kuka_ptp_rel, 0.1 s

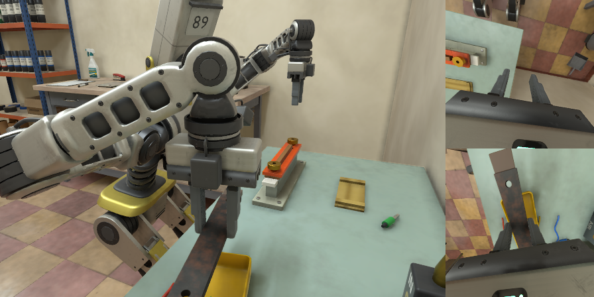R joints 160 78 -133 96 -74 115 -79, 340 -455 963, 0 1 -100, 100 9 0, 33. L joints 133 46 -98 100 -56 107 -129, 373 201 1017, 0 0 -100, 11 99 0, 42. Torso joints 225. Base. Camera 466 -777 1197, -32 89 -34, 94 33 -1

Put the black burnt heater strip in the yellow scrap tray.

R: PTP_REL {A1 -0.18, A2 -0.01, A3 -0.67, A4 -4.33, A5 -1.86, A6 -0.08, A7 -5.35}
R: GRIP(23.2)
L: PTP_REL {A1 0.04, A2 -0.06, A3 0.02, A4 -0.13, A5 0.04, A6 0.08, A7 -0.04}
